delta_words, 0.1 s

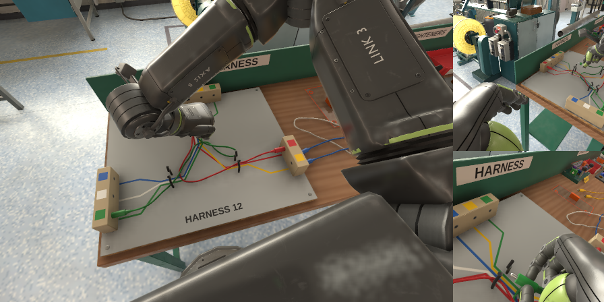R -83 408 329, -14 97 22, 84 0 55, 0, tips 18 36 106, 19 56 108, 6 45 62, -10 42 56, -22 42 50. L -563 230 96, 60 79 -12, -29 8 -95, 96, tips 15 12 123, 21 -106 124, 4 -106 125, -13 -107 122, -28 -104 102. Base. Head -23 57. Camera 487, 0 84 55, 100 0 0

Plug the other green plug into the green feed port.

R left 8 down 6 away 9 cw 12 close 1t502522485i505478483m500500500r500500500l500500500 L right 0 B500500500 E500500
